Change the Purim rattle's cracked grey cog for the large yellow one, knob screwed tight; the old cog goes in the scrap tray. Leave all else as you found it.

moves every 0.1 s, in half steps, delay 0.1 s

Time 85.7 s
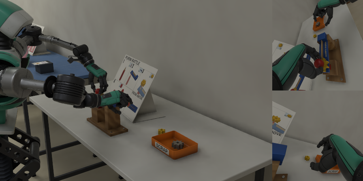C517 R486640633557573537576436509036t515512624i515581625m506544574r490540566l479539559e444588534 L450635683501600500428500569024t515472624i524434625m506433625r490457556l478458551e360575740

L499504502501598504500
L499504502499606504500t501482495
L499504502499612504500e590504471
L499504502499618504500
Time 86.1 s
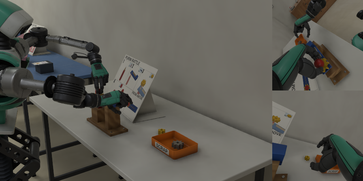C517 R486640633557573537576436509036t515512624i515581625m506544574r490540566l479539559e444588534 L450635684501600500481500598024t515472624i524434625m506433625r490457556l478458551e374576737

L499504502501618504500e598500452
L501504502501618504500
L501504502503616503500e590494438
L501504502501610504500
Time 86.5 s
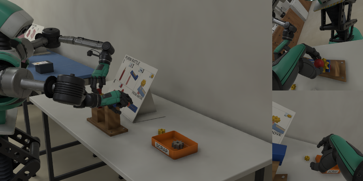C517 R486640633557573537576436509036t515512624i515581625m506544574r490540566l479539559e444588534 L450635684501600499558500582024t514473624i524434625m506433625r490457556l478458551e392576727

L501502502503598503500t501484495i499508498m500507497
L501502502503576503500t500493498i500503499m500503499e542496460
L500502500502552501500t500501500i500499500m500499500
L500500500501518502500
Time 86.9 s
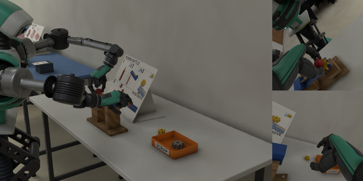C517 R486641633557573537576436509036t515512624i515581625m506544574r490540566l479539559e444588534 L450636684501600500595500531026t514474624i524434625m506433624r490457556l478458551e401575719

L499498498501486502500t500501500i500498500m500498500
L498498499500452500500t500501500i500497500m500498500
L498498499500426500500t500504500i500494500m500495500r500500501e464500534
L498498501499404498500t501507500i500493500m500493501r500501502l500501501
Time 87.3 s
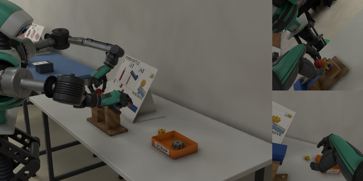C517 R486641633557573537576436509036t515512624i515581625m506544574r490540566l479539559e444588534 L450636684500600500588500548030t514476624i524431625m506431624r490457556l478458551e397576722

L500498500499392498500m500495501r500502506l501502505e432500553
L498500501499386498500r500501504l500502504
L498498501498382499500t500501500r500501507l501502506e410496554
L500496500498382499500
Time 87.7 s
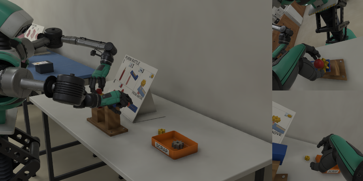C517 R486641633557573537576436509036t515512624i515581625m506544574r490540566l479539559e444588534 L450636684500600501533499594042t515482624i524425625m506425625r490459561l478460555e382576733

L499496498498382499500r500501505l501500504
L498498499499388498500r500500502l500500502
L498498499499394496500e421494523
L499496498499400496500
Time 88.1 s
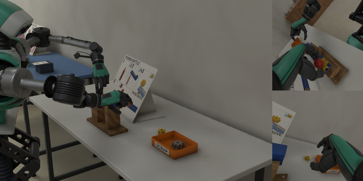C517 R486640633557573537576436509036t515512624i515581625m506544574r490540566l479539559e444587534 L450636684499600501456499590042t515482624i524425625m506425625r490460566l479461559e365575739

L499496498497406497500
L499498496499412498500
Re502500499 L501498496499412498500e488514503
Re501500498 L501498498499410498500e507524502
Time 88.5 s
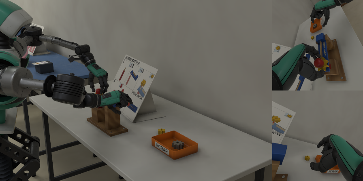C517 R486641633557573537576436509036t515512624i515581625m506544574r490540566l479539559e444587534 L450635683499600500411499546042t515482624i524425625m506425625r490460566l478461559e359575740

Re501502502 L500500500499404498500e527524498
L502496499502394499500
L502498499502386499500
L502498499502384499500
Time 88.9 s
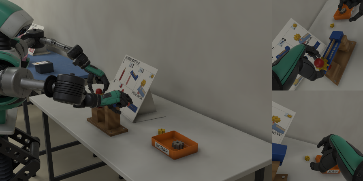C517 R485640633557573537576436509036t515512624i515581625m506544574r490540566l479539559e444587534 L450636684500600499405499469042t515482624i524425625m506425625r490460566l478461559e368577739

L502498501502382499500t500496500i500504500m500505500e611478452
L502498501502382499500t500495500i500505500
L500500500502386501500t500495500i500505500m500505500e601488439
L498502499502396501500t500496500i500505500m500505500e584476438
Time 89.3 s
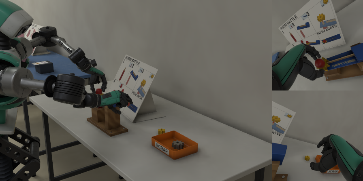C517 R486641633557573537576436509036t515512624i515581625m506544574r490540566l479539559e444587534 L450636684501600499456499410033t515478624i524430625m506430625r490460566l478461559e388574729

L500498500502412501500t500496500i500505500m500505500e562456442
L500496500502436501500t500496500i500505500m500505500e542456452
L498498501501464502500t500496500i500505500m500506500e523468470
L498498501501498502500t500498499i499501499m500502499
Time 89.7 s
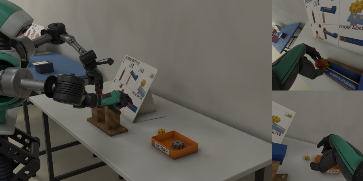C517 R486641633557573537576436509036t515512624i515581625m506544574r490540566l479539559e444587534 L450636683501600500501500400027t515475625i524434626m506434626r490460566l478461559e397567720

L498498501501530502500t501491498i499504499m500505498r500500499l501500499
L498500501501562502500t502483496i498507498m500507497r500500497l501500497
L498498501501586502500t502481495i499509498m500508497e445492541
L498498499500604500500t501481495i499511497m500509496r500500497
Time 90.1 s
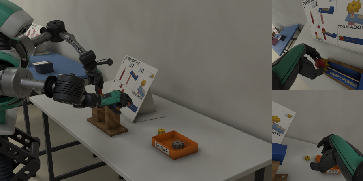C517 R486641633557573537576436509036t515512624i515581625m506544574r490540566l479539559e444587534 L450636684500600500474500404025t516474624i524434625m506435626r490460564l479461558e391565725

L498498499500612500500m500510496r500500497l501499497
L498498499500616500500t500482495
L498498499500618500500r500500497
L498500499500618500500r500499497l500500498
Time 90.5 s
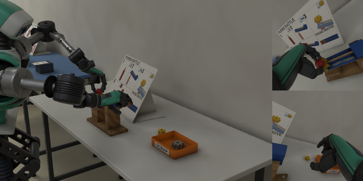C517 R486641633557573537576436509036t515512624i515581625m506544574r490540566l479539559e444587534 L450636684500600500414500449024t516474624i525434625m507435625r490460561l479460554e372570736

L498500499500614500500
L498500499498606501500
Re500500500 L498500499498598501500r500499498l500499498e463512509
L498500501498594501500
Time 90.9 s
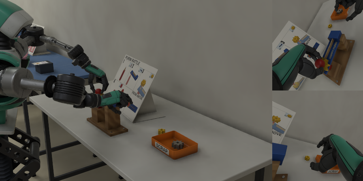C517 R486641633557573537576436509036t515512624i515581625m506544574r490540566l479539559e444587534 L450636684500600501402499522024t515474624i525434625m507435625r490459558l479460553e359576740

L496500501498592501500
L496500501498590501500r499499499l500499499e524502497
L498502501499594502500
L498502501501600502500
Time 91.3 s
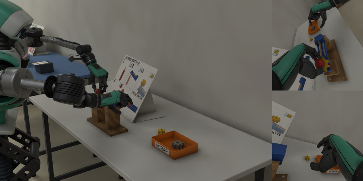C517 R486641633557573537576436509036t515512624i515581625m506544574r490540566l479539559e444587534 L450635684500600500434500575024t515474624i525434625m507435625r490458556l478459551e363576740

L498502501501608502500e575504480
L498502501499614502500
L498502501499616504500e596496459
L498502501501618504500
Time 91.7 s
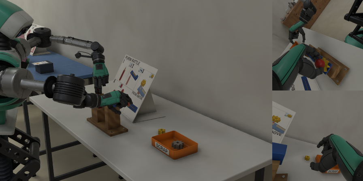C517 R486641633557573537576436509036t515512624i515581625m506544574r490540566l479539559e444588534 L450635684501600500503500600024t515474624i525435625m507435625r490458556l478458551e379576734

L498502501501618502500
L498502501501616502500e585500441
L499500502503608503500
L499500502503596503500t502485496i498508498m499508497r500499500
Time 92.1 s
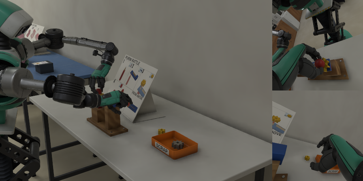C517 R486641633557573537576436509036t515512624i515581625m506544574r490540566l479539559e444587534 L450635683501600499574500567024t515474624i524435625m507435625r490458556l478458551e396576724

L501500502502574501500t501494499i499503499m500503499
L501500502501550502500t500501500i500499500m500499500r500501500e520496477
L498500501500526500500t500501500r500501500
Lt500501500i500498500m500498500
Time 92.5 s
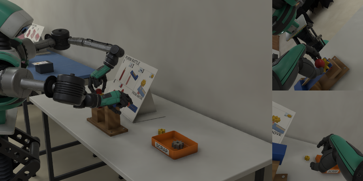C517 R486641633557573537576436509036t515512624i515581625m506544574r490540566l479539559e444587534 L450636684500600500596500527027t515476624i524434625m506434625r490458556l478458551e401576719

Lt500501500i500497500m500498500
Lt500504500i500494500m500494500r500500501l500500501
Lt500508500i500493500m500492500r500500503l501502503
Lt500506500i500494500r500501504l501502505
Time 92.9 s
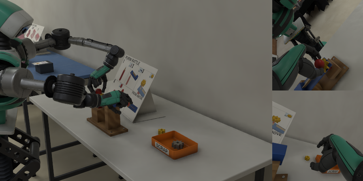C517 R486640633557573537576436509036t515512624i515581625m506544574r490540566l479539559e444587534 L450636684500600500597500525034t515478624i524429625m506430625r490458557l478459551e401576719

Lt500502500r500501507l500501503
Ll500500502
L500500500500494500500r500501505l500500503
L501498498500482500500r500500502l500500503
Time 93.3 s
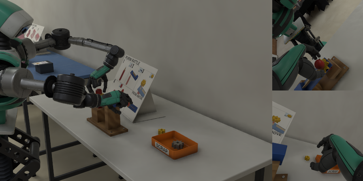C517 R486641633557573537576436509036t515512624i515581625m506544574r490540566l479539559e444587534 L450636684500600500597500526042t515482624i524425625m506425625r490459564l478460555e401576719

L501498498500460500500r500500502
L500500500500436500500l500500502e471500527
L499502502500414500500
L498500501499396498500l501500501e438498552
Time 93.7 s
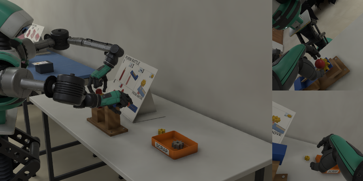C517 R486641633557573537576436509036t515512624i515581625m506544574r490540566l479539559e444587534 L450636683500600500583500555042t515482624i524425625m506424625r490460566l478460558e396576723

L498498501499386498500
L498498501499384498500l501501501e409500558
L498498501499384498500
L500500500499382496500e402494544
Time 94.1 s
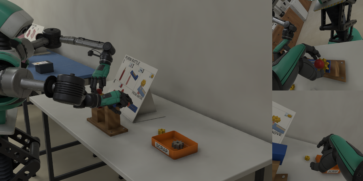C517 R486641633557573537576436509036t515512624i515581625m506544574r490540566l479539559e444588534 L450636683499600501511499599042t515482624i524425625m506424625r490460566l479461560e380576734

L500498500497384497500
L498496499497392497500
L498500499499398496500
L499498498499406496500
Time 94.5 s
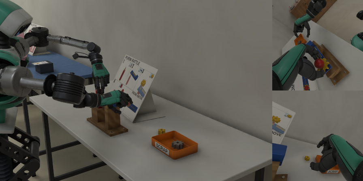C517 R485641633557573537576436509036t515512624i515581625m506544574r490540566l479539559e444587535 L450636684499600501440499580042t515482624i524425625m506424625r490460566l479461560e364576740

Re502500499 L499498498499410498500e464490504
L499498498499412498500e484498503
L499498498499410498500e501510502
Re499502496 L501496498499408498500e518516499
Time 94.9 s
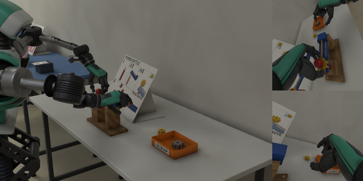C517 R486641633557573537576436509036t515512624i515581625m506544574r490540566l479539559e444587534 L450636683499600500405500530042t515482624i524425625m506424625r490460566l479461560e359576740

L500498500502398499500
L502498499502390499500
L502500499502384499500
L502498499502382499500t500497500i499503500m500503500
